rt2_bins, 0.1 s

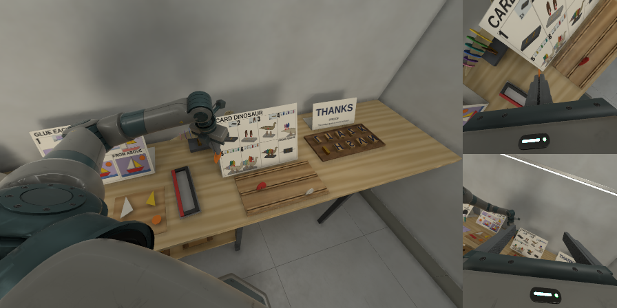R 396 -361 646, 50 86 -7, 85 -48 21, 128. L 537 317 214, 24 -1 -97, 0 -100 1, 2. Base. Head 27 49. Camera 123 35 775, 58 30 -76, 46 -89 0

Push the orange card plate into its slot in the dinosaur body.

0 128 128 128 128 128 128 0 134 142 132 129 128 142 254 128 128 128 128 128
